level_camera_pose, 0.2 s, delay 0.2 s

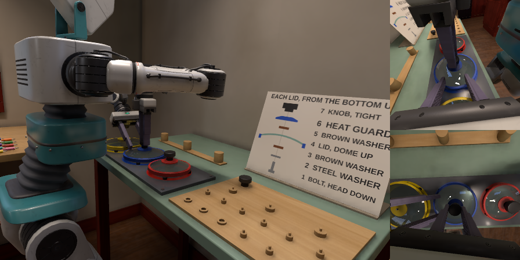R -185 234 929, 0 100 0, 48 0 -88, 38. L -222 263 979, 49 64 -60, -77 0 -63, 59. Base. Camera 308, 1 19 98, 100 -4 0
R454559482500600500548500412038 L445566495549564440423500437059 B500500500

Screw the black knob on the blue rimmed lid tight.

R454559482500600500527500404028 L444567494548564441422500437060
